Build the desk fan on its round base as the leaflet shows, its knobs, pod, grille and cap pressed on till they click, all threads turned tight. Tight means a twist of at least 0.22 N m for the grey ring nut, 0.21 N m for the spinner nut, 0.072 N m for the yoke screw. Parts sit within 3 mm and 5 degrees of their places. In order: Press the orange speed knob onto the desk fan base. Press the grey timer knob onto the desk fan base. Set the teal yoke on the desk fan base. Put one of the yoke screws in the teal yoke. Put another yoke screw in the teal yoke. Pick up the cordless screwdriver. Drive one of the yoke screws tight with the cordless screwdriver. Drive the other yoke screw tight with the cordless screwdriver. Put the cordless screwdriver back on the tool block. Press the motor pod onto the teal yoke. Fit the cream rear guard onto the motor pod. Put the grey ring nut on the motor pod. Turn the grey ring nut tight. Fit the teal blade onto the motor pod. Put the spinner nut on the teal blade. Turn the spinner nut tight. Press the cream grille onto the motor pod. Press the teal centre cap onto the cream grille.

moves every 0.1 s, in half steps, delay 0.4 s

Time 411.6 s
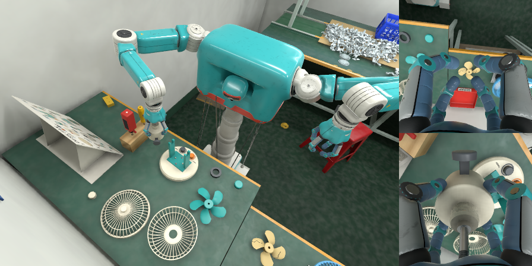C551 R476664391497600501589504455065t500460623i538500623m500538623r460500623e439608452 L614629350500600500595500531039t500527623i526500622m500474622r474500622e682582376

R554532488498452496500e523520471
R527540497499464498500e510524487
R509528501500480500500
hold
hold
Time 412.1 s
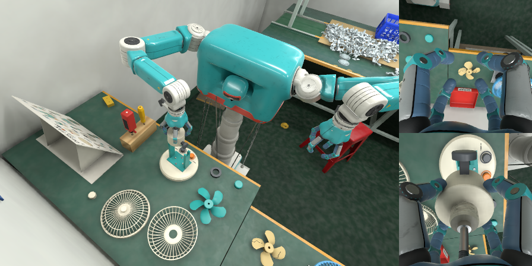C551 R496663382500600500600500507065t500460623i538500623m500538623r460500623e449609438 L614629350500600500595500531044t500529623i529500623m500471623r471500623e682582376

hold
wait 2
R502518504498506501500
R502540504499512503500
R502544504
R503538501
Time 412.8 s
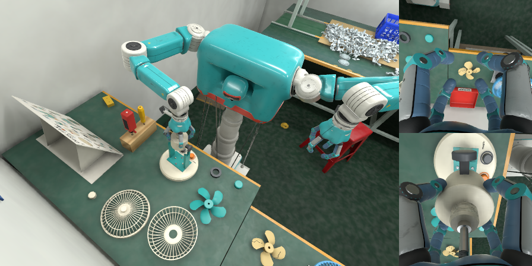C551 R497668382500600500599500516065t500460623i538500623m500538623r460500623e449611437 L614629350500600500595500531044t500529623i529500623m500471623r471500623e682582376

R503528501
R501518502
R502506504
hold
hold
